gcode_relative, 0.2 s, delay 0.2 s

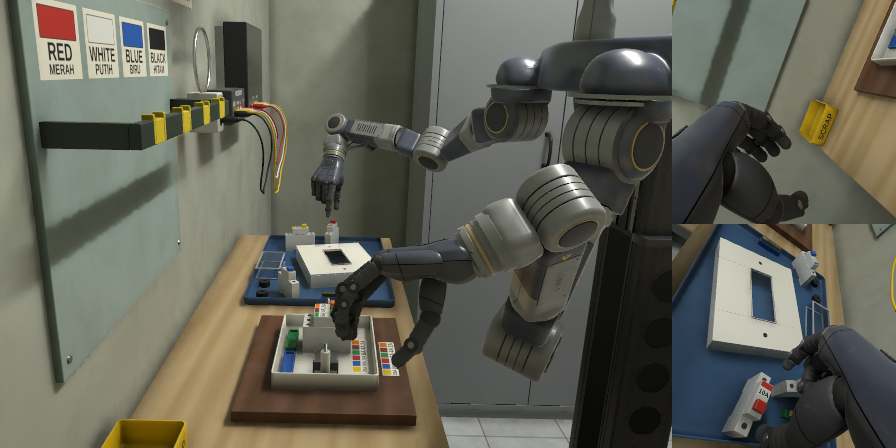R 459 -529 113, 0 0 -100, 28 96 0, 42, tips 15 7 124, 15 86 126, 6 44 74, -10 40 66, -22 39 59. L 415 422 198, 42 27 -86, -84 48 -26, 46, tips 15 -16 124, 21 -77 125, 4 -78 125, -12 -78 122, -27 -80 109. Base. Camera 468 980 483, -1 -96 -26, -100 1 2

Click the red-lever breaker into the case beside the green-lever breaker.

T1 G91 G1 X0.3 Y0.0 Z-18.1 A0.1 B0.0 C-0.3 S34.7
T1 M100 (thumb) 0.0 1.1 0.0
T1 M100 (index) 0.0 -1.8 0.0
